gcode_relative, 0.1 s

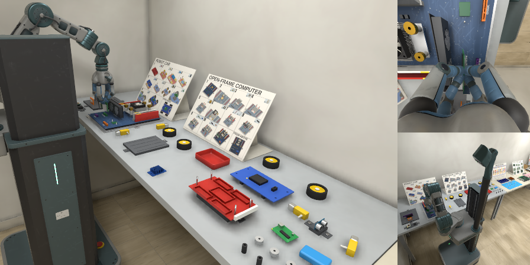R 211 -347 96, 0 1 -100, 71 71 0, 0, tips 0 -9 156, 10 0 156, 0 10 156, -10 0 156. Base. Camera -1248 165 558, 73 -57 -39, -60 -80 5

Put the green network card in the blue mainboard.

G91 G1 X0.4 Y-0.1 Z-0.7 A0.9 B-0.2 C0.3 S0.0
